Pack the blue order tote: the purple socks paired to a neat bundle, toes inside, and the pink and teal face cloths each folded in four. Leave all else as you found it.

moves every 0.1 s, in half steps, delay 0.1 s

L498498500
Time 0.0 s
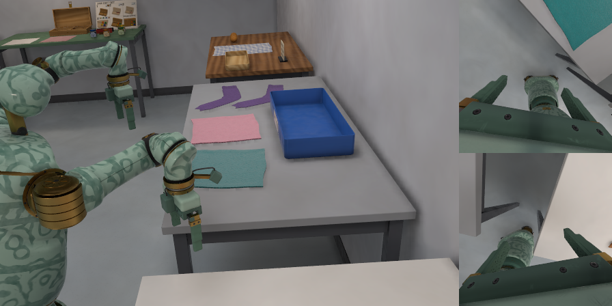C525 R471652467500600500551500414110e446622530 L414622584500600500550500414110e347581610

R498492498 L498492498e495488495
R496478498e493480495 L497476496e490462483
R497460496502500498500e487466490 L495458493502500498500e485442474
R497450496e483458488 L495446495e485436472
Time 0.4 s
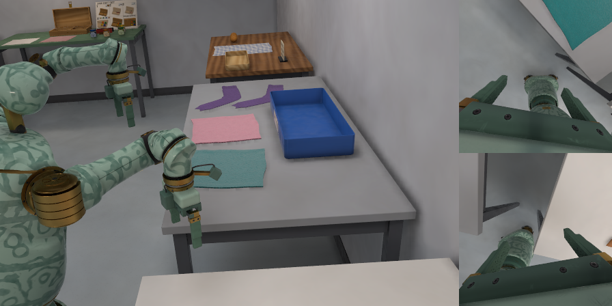C525 R471648467500600500551500414110e445620529 L414619584500600500550500414110e346577608

R498444498e481452490 L498444498e489438472
R500450502e481456492 L500452502e493448477
R500460502e483464492 L502460502e496456481
R500466500e483472492 L502468500498500500500e498462486
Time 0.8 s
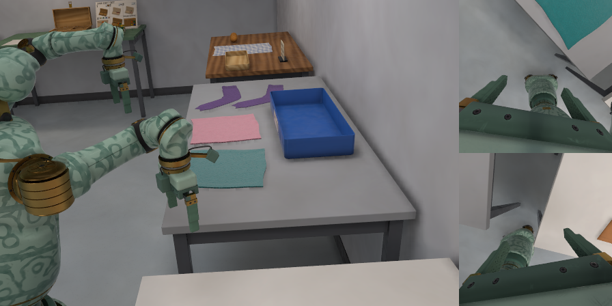C525 R470637466500600500551500414110e441610527 L413607583501600501550501414110e343564602

R502474500e483480490 L502476500e499468490
R502490502498500502500 L500490502500500502500
R500500502 L500502502
R500500500500500500500 L502504502500500500500
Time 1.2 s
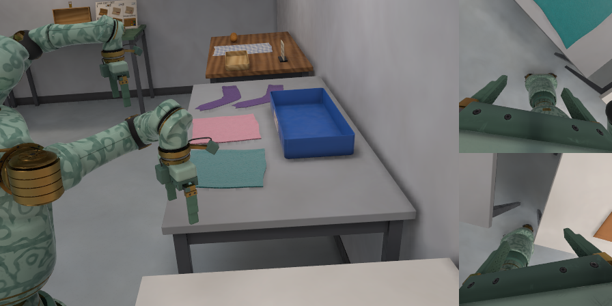C525 R471633467499600499551500414110e438606525 L414604584500600500550500414110e343557600

hold
R498496498
L498496498
R500500500 B500501500
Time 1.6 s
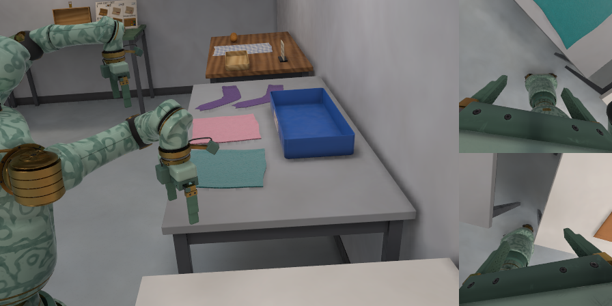C525 R471633467499600500551500414110e438606525 L414604584500600500550500414110e343558600

B501502499
B502503498
B503505498
B504506497
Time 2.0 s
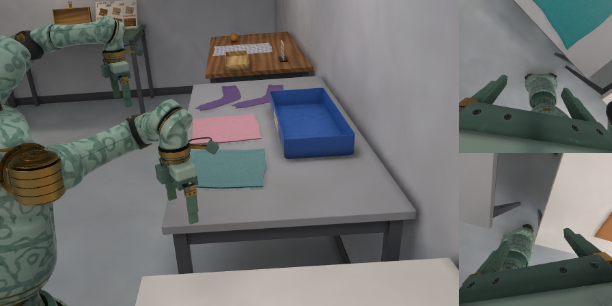C525 R470633467499600500550500414110e438606525 L414604585500600500550500413110e343558601

B505508497
B505509496
B506510495
B507512495
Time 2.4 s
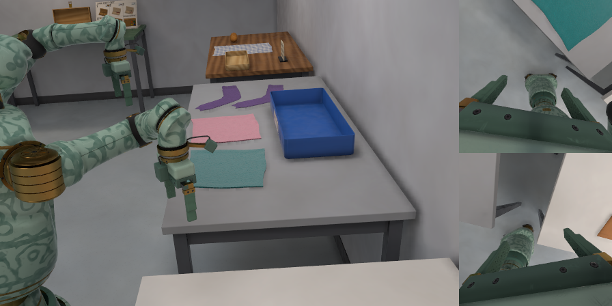C525 R469633470499600500549500413110e438606528 L414604588500600500549500413110e343558604

B508513495
B509514494
B509516493
B510517493
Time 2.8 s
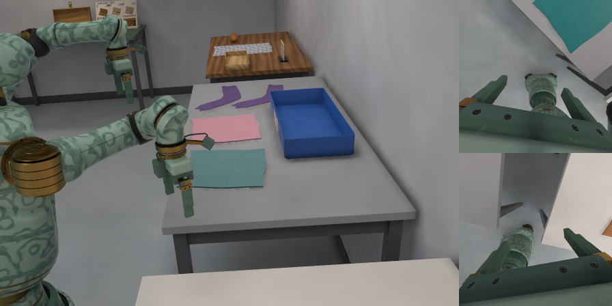C525 R467633474499600500548500412110e437606533 L414604593500600500548500412110e344558610

B511518492
B512519491
B513521491
B513522491
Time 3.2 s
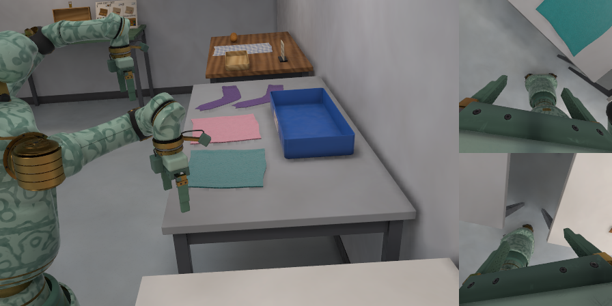C525 R465633480499600500546500411110e436606539 L415604600500600500545500411110e345558619

B514523490
B515524490
B515525489
B516526488
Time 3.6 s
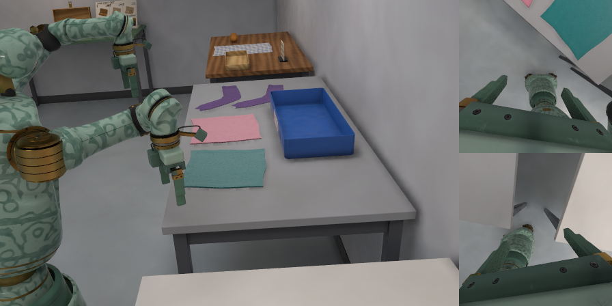C525 R462633488499600500543500410110e435606548 L416604610500600500543500410110e346558630

B516527488
B517529488
B518529487
B519530487
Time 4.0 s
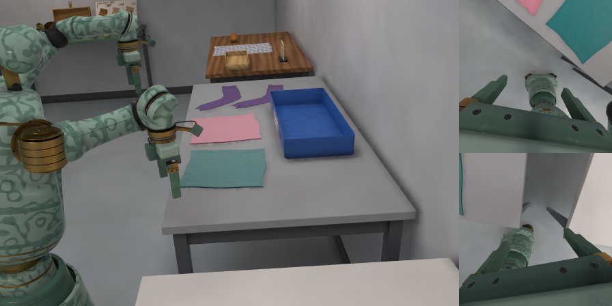C525 R459633497499600500540500408110e434606558 L417604620500600500539500408110e348558643

B519531487
B519532486
B520533485
B521533485
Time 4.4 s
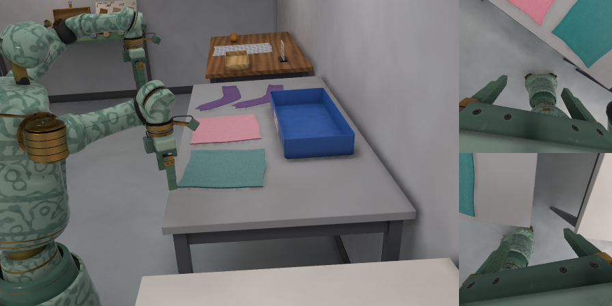C525 R456633508499600500536500407110e433606569 L419604632500600500535500406110e351558658

B521534485
B522536485
B522536485
B522536484
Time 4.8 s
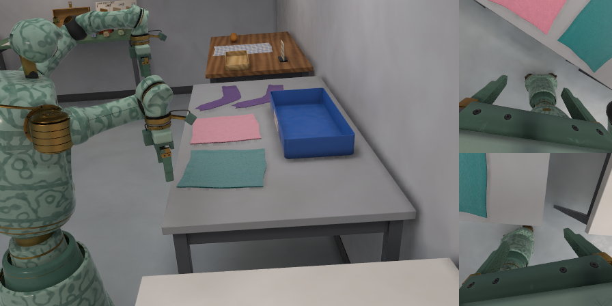C525 R453633519499600500531500405110e433606581 L422604646500600500531500405110e355558674

B523537483
B523538484
B523538484
B524538483
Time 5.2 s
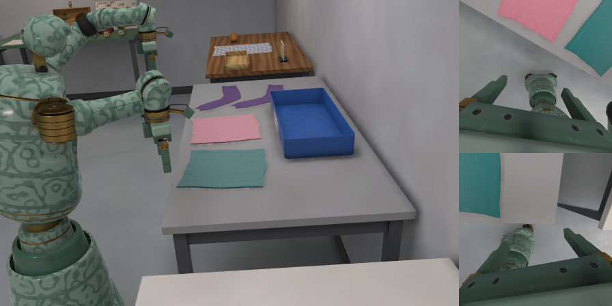C525 R450633532499600500527500404110e434606595 L426604660500600500526500404110e360558692

B524539483
B524540483
B525540482
B525540482
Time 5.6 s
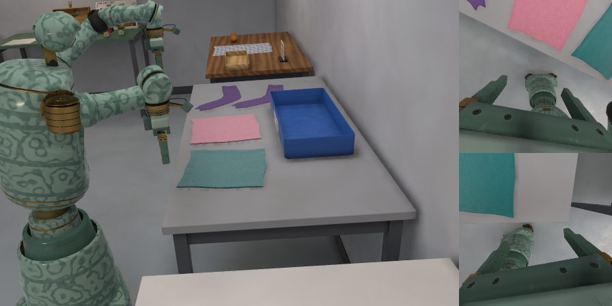C525 R448633546499600500522500402110e435606609 L430604675500600500521500402110e367558709

B525540483
B525540482
B525540482
B525541483
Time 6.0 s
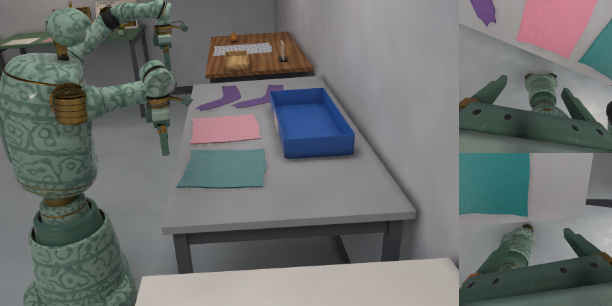C525 R447633560499600500516500401110e437606624 L436604690500600500516500401110e375558728

B525541482
B525540482
B525541482
B525541482
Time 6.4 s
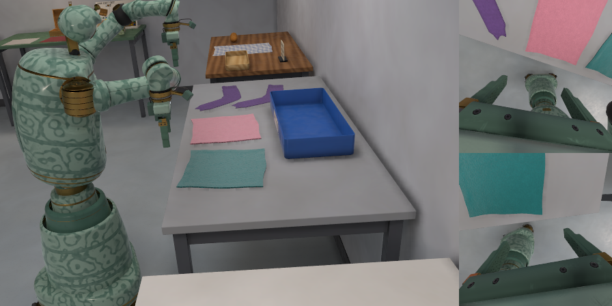C525 R446633574499600500511500401110e440606639 L443604704500600500510500401110e383558745

B525541482
B525540483
B525540483
B524540483
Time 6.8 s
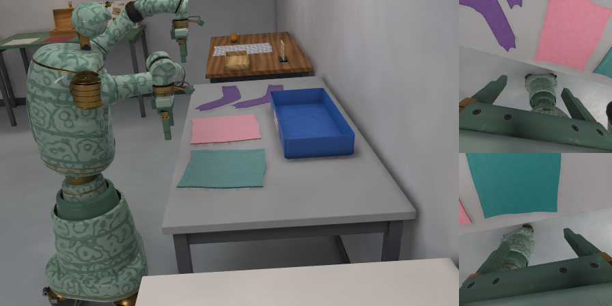C525 R447633588499600500506500400110e444606653 L450604718500600500505500400110e393558763

B524540482
B525539483
B524539483
B524539483
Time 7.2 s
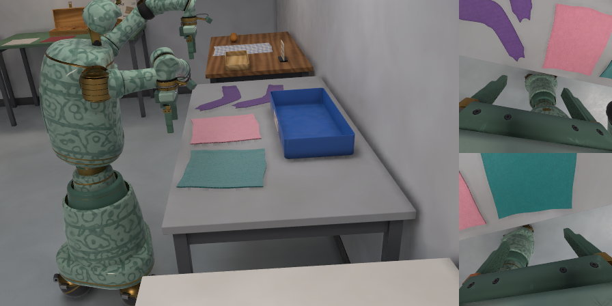C525 R448633602499600500500500400110e448606667 L458604732500600500500500400110e403558779

B523538483
B523537484
B523537484
B522536484
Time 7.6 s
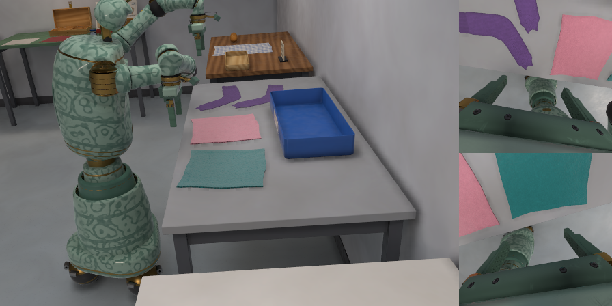C525 R449633615499600500495500400110e453606680 L466604744500600500495500400110e414558795

B522536484
B521535485
B521534485
B520533486
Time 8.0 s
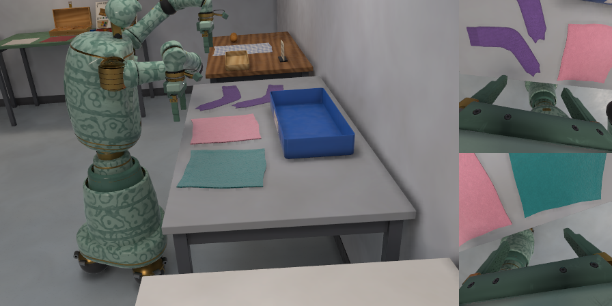C525 R451633627499600500491500400110e458606692 L474604756500600500490500400110e424558808

B520532486
B519531486
B519530487
B518530487
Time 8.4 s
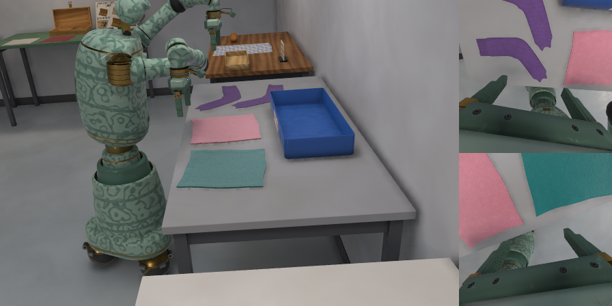C525 R453633638499600500486500401110e463606703 L482604765500600500486500401110e435558820

B518529487
B517528488
B516527489
B515525489
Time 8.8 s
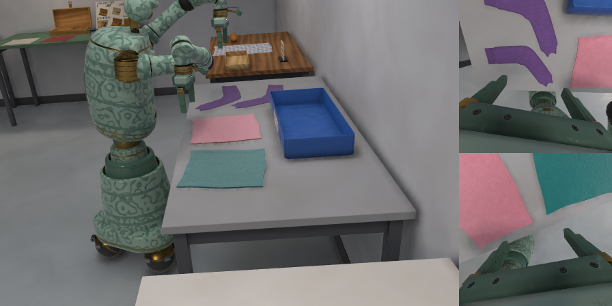C525 R456633648499600500483500402110e468606712 L489604774500600500482500402110e444558831

B515524489
B514523490
B514523490
B513521491
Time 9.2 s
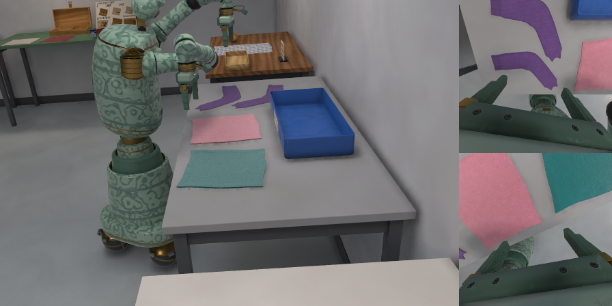C525 R458633656499600500479500402110e473606720 L495604781500600500479500402110e453558839

B512520492
B511519492
B510517492
B510516493
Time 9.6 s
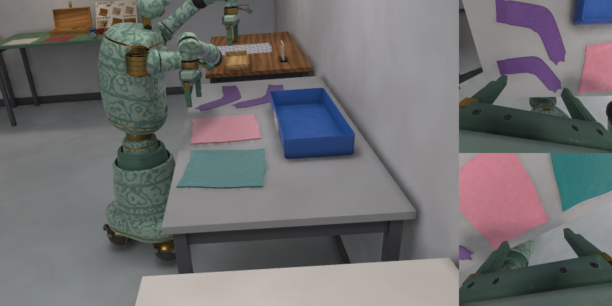C525 R460633662499600500477500403110e477606726 L501604786500600500476500403110e460558846

B509515494
B508513494
B508512494
B507511495
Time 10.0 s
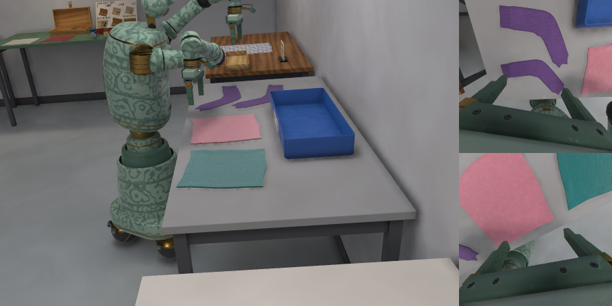C525 R462633667499600500475500403110e480606731 L505604790500600500475500403110e465558851

B505510496
B505508497
B504507497
B503506497
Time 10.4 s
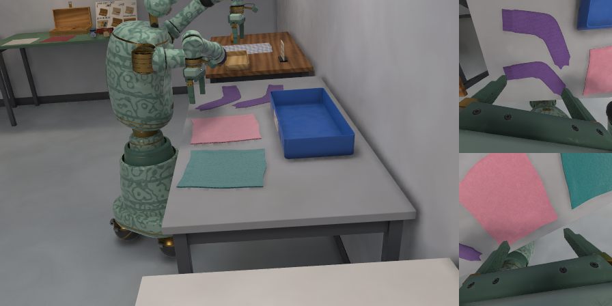C525 R463633670499600500474500403110e482606734 L507604793500600500473500404110e469558854

B503504498
hold
B501501500
hold
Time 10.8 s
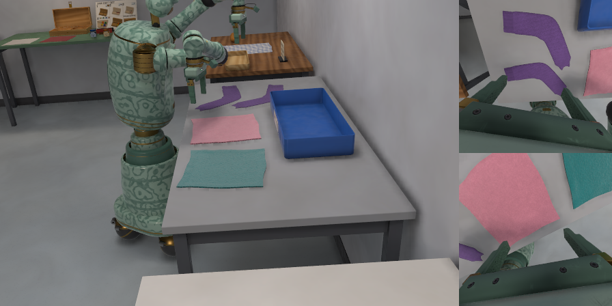C525 R464633671499600500473500404110e483606735 L509604793500600500473500404110e470558855

hold
hold
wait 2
R496496500498502500500
R493490495496506501500
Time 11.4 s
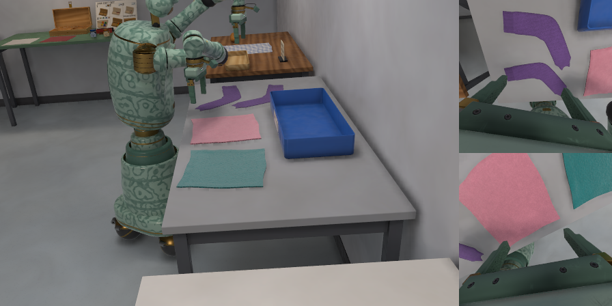C525 R464633671499600500473500404110e483606735 L509604794500600500473500404110e470558856

R489484493494512503500
R483476490491520505500
R477468487487526504500
R473460487481530504500
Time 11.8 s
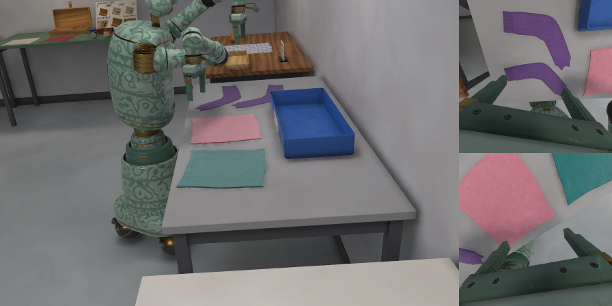C525 R462630670497600495465495407110e483606734 L509604794500600500473500404110e470558856

R469454488479536505500
R465448490475542505500e503520478
R463442493471548504500e501522474
R460438499468552502500e501520476
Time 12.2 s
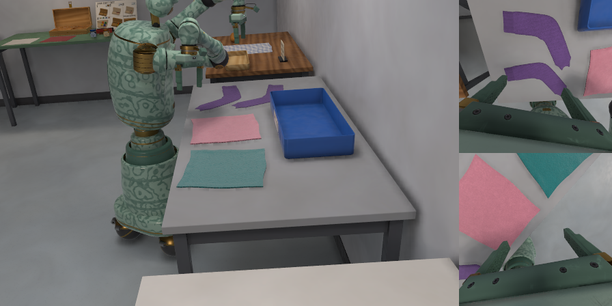C525 R455620667491598481442479421110e484609731 L508604794500600500473500404110e470558856

R459434507464556500500e499520474
R458432515460560497500
R459432523455562492500
R462436534451564490500
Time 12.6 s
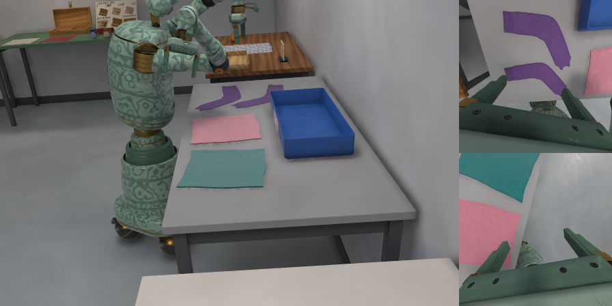C525 R447606669479590462416463460110e484613726 L508604794500600500473500404110e470558856

R464440544447564485500
R469446553442562481500
R472454561438560478500
R475464567435556474500
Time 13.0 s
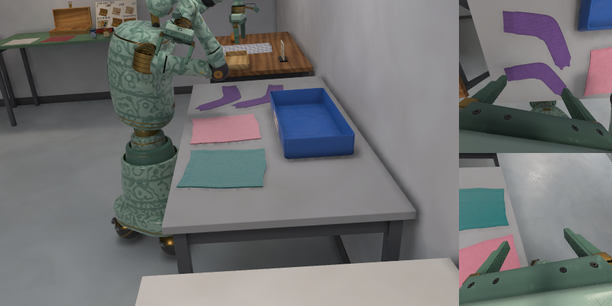C525 R440593678465573441406470518110e483620721 L509604794500600500473500404110e470558856

R479478570431552469500e489538462
R481490572430546467500
R490494583436542476500
R507486610464542512500e488528499
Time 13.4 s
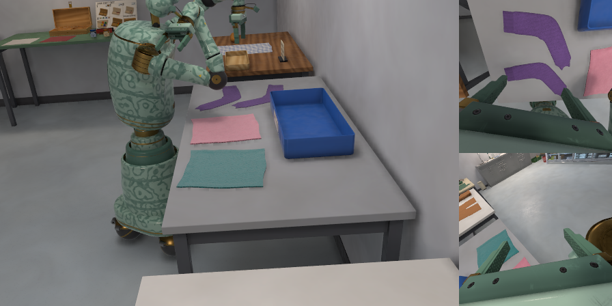C525 R435587693453547425419511558110e481628714 L509604794500600500473500404110e470558856

R526476632497544544500e492520517
R530480647510556546500e496510520
R498516643499578506500e501494474
R469564621479598459500e502474418
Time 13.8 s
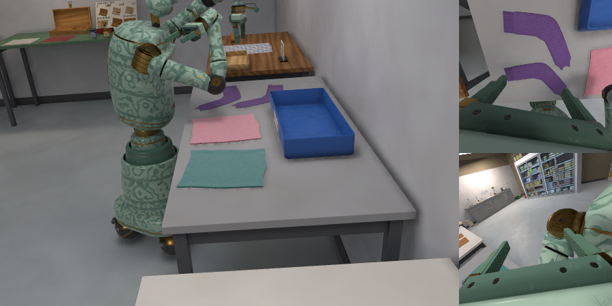C525 R439584721423524441441506580110e479633716 L509604794500600500473500404110e470558856

R476598596468604434500e496462387
R509610576466600429500e488458386
R543608560470592434500e481458393
R568600539474586436500e474458402
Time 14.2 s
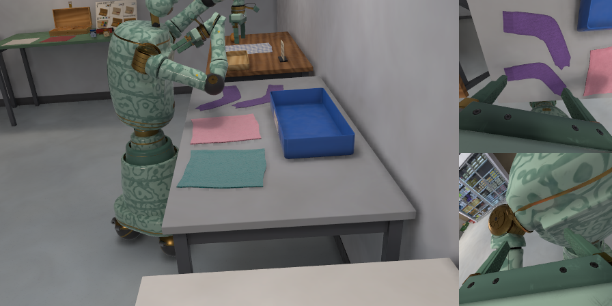C525 R436602743414552496515533593110e478626696 L508604793500600500473500404110e470558856

R581586516477578439500e467460411
R587568499481570443500e465462423
R586554487484562448500e464466431
R583540478488552454500e465470441
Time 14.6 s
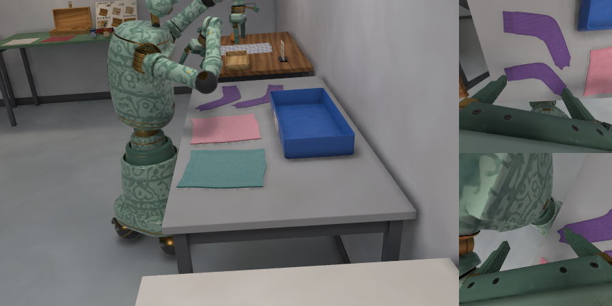C525 R453621747451584524576527559110e471618677 L508604794500600500473500404110e470558856

R574528473491542461500e468474452
R560516473492534467500e472478462
R547510476493528473500
R535506480495520479500
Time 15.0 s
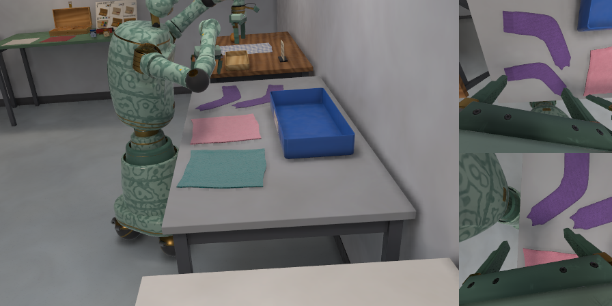C525 R469629742486595527596506529110e465613666 L508604794500600500473500404110e470558856

R520502486498512486500
R509500495
hold
R500498500
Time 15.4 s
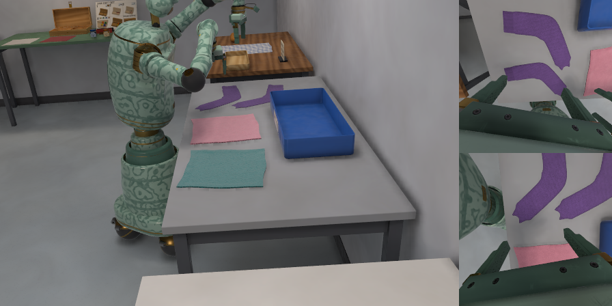C525 R474629739499596526598496519110e462612663 L509604794500600500473500404110e470558856

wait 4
R498498502
hold
hold
R502502502498500500460 L503504504500500500460
R521516511492494497460 L531534526500498500460
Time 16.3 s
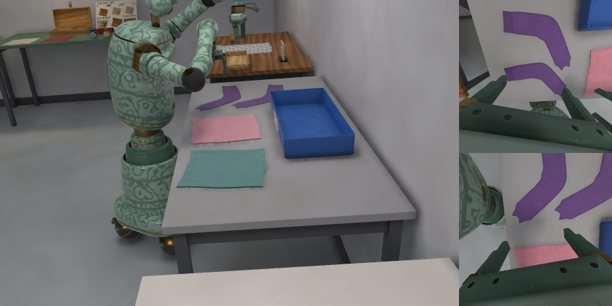C525 R474629739499596526598496519110e462612663 L509604794500600500473500404110e470558856

R541532523487486494474 L561566548498494500460
R553540531483482494500 L575582560498492500500
R553540529483484494500 L577582562498494500500
R547540526483484494500 L573580559500494500500
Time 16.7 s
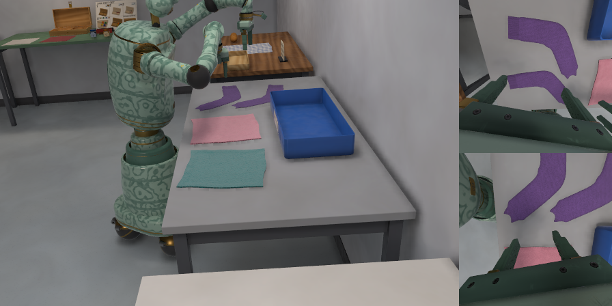C525 R482635744500598517596495528066e467610669 L520616802499600499476499403110e475567860

R543542524484484496500 L573580559500494498467
R540546521486488496500 L571580557498494498500
R534548518490490497500 L566580553498494498500
R526548515492492497500 L561578548500494498500
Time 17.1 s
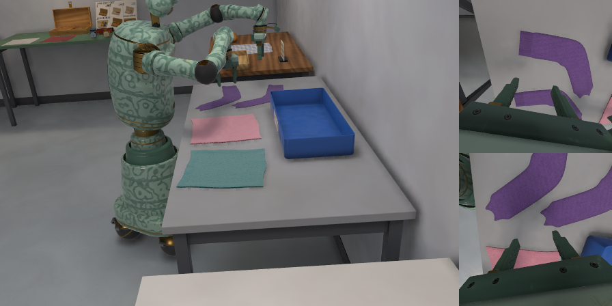C525 R491645749501600506592497539066e474609678 L536634815499600498480498402066e480581862

R519550510494494497500 L555578543500494498500
R513550506 L548578538
R507550505498498498500 L540580531500498498500
R505550505 L531580524
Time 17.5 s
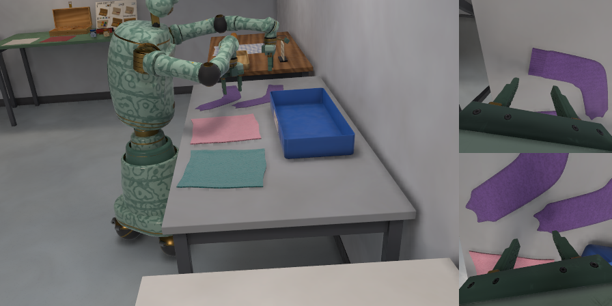C525 R496656751502600501590498543066e475613682 L548651824499600498484497401066e483594859

R506548503 L524576517
R502530500500500500500 L513548510
R500508500
hold
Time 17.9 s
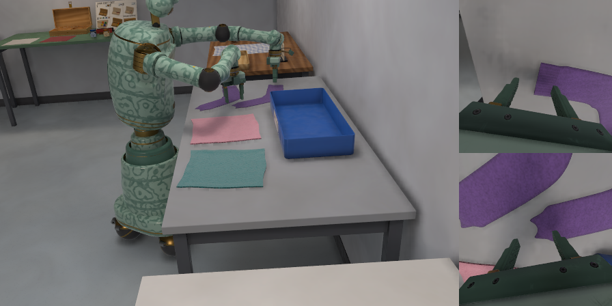C525 R498666752502600501590498544066e475618683 L553667828498600498485497401066e485604854

L500496500500498498500
hold
hold
hold
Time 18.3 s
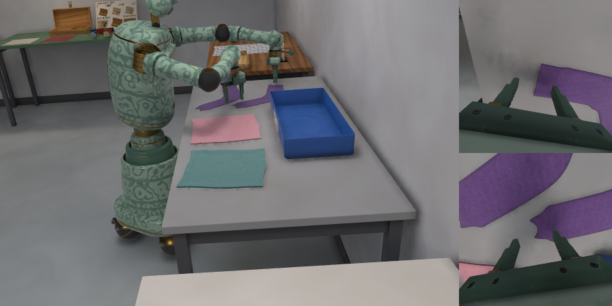C525 R498666752502600501590498544066e475618683 L553666829500600498486498401066e485604854

hold
hold
L498496500
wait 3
R503516506500500500492 L499512494500502500492
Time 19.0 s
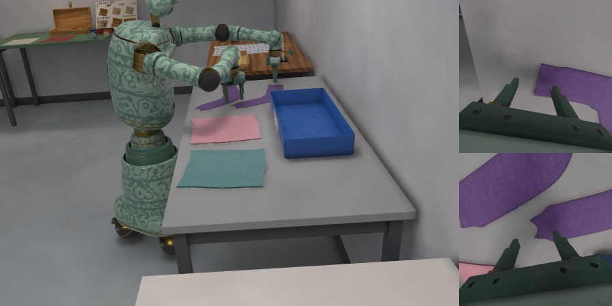C525 R498666752502600501590498544066e475618683 L553666829500600498486498401066e485604854

R506530513 L499524488
R508534515500502500492 L499528488500502500492
R507530511 L499524490500500500492
R505526507500500498492 L497520492500500500492
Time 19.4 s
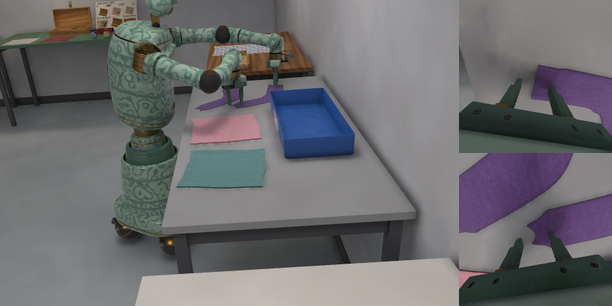C525 R499671754502600501590498543050e475621685 L553670827499600498484498401053e485606852

R505518505 L497514492500500500492
R506512503500500500492 L497508492500500500492
R508512503 L499506490500500500492
R508512503500500502492 L499506490500500500492
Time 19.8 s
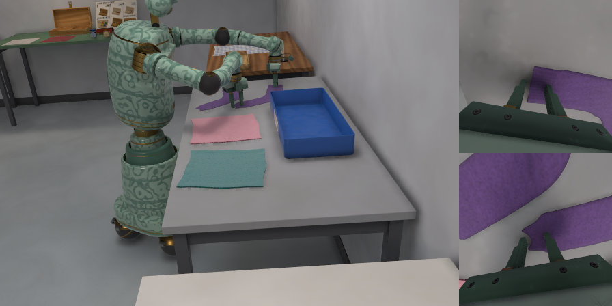C525 R500674756503600501590497543034e475623687 L553673825500600498484498401037e485608850

R510512503 L499504492500500500492
R506512503498500502492 L499504492502500500492
R508512503 L499506492502500500492
R506512503500500504492 L499506492500502500492
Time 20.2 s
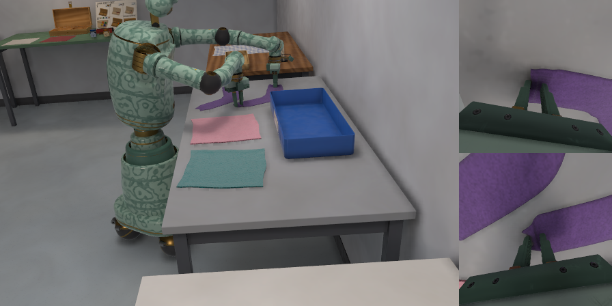C525 R502674756503600501590496543017e476623688 L552673823500600498485498401021e485608850

R508512503500500502500 L499506494500502500493
R502512500500500502497 L499506496500500500495e502494498
R502512500 L500506498500500500496
R500512498498500502497 L500506500502500502497
